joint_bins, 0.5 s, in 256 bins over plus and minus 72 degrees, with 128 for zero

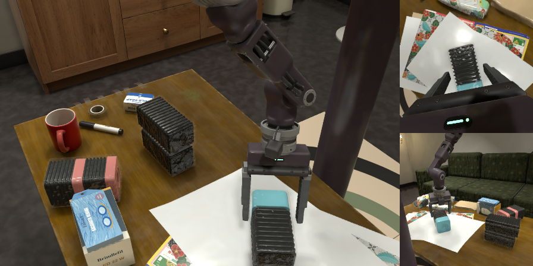R joints -39 113 22 102 8 -49 -57, 229 239 93, 7 32 -95, 98 -20 0, 94. Camera 426 722 720, -9 -77 -64, -99 13 -2

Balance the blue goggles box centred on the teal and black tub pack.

138 101 116 143 118 146 124 239
